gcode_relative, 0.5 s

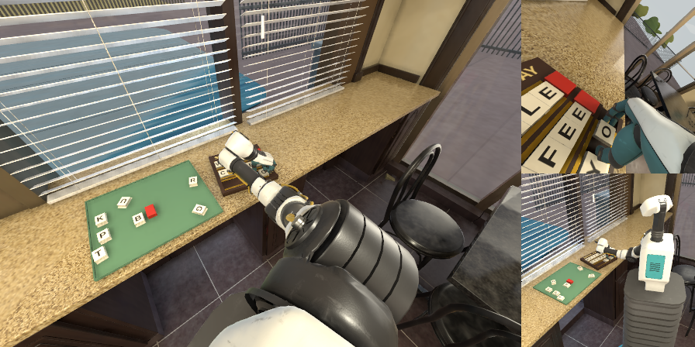R 381 -600 36, 0 1 -100, -54 -84 -1, 43, tips 15 18 124, 24 75 125, 6 76 126, -10 40 66, -21 39 60. Base. Head -56 46. Camera 37 -73 676, 39 -57 -72, -83 -56 0

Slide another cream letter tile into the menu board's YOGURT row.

G91 G1 X8.5 Y15.3 Z19.2 A0.0 B0.1 C0.7 S43.0
